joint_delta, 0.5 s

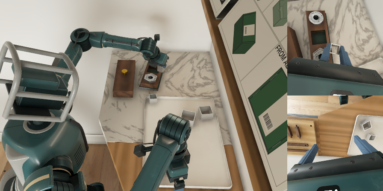R joints 144 57 -108 99 -56 113 -136, 370 -301 246, 0 0 -100, 0 100 0, 110. L joints 125 52 -122 88 74 -78 -103, 586 418 120, 45 41 -79, 68 -73 1, 27. Torso joints 265. Base. Camera 162 -763 986, 21 73 -65, 96 -27 0

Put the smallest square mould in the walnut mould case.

R500500500499500500500500 L469511488408477454566492
